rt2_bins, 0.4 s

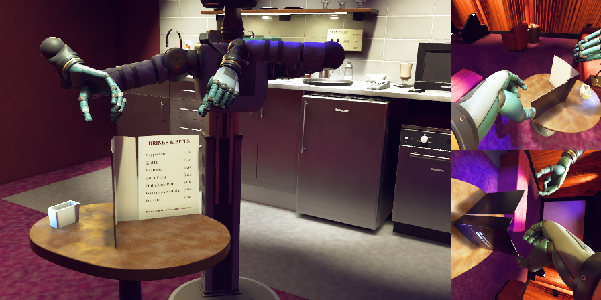R 450 -407 278, 68 4 -73, -4 100 2, 43, tips 15 18 125, 21 76 125, 4 76 125, -12 76 122, -27 78 110. L 381 -153 279, 2 -51 -86, -100 5 -6, 31, tips 15 -15 124, 15 -79 125, 6 -43 74, -10 -40 65, -21 -39 58. Camera 1589 -357 466, -95 21 -23, 21 98 2

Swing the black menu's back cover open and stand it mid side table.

0 93 94 151 128 128 128 0 128 110 127 128 146 127 128 146 128 128 148 128 128 142 124 102 170 149 128 128 128 71 128 144 127 128 111 127 128 128 128 128 128 128 128 128 128
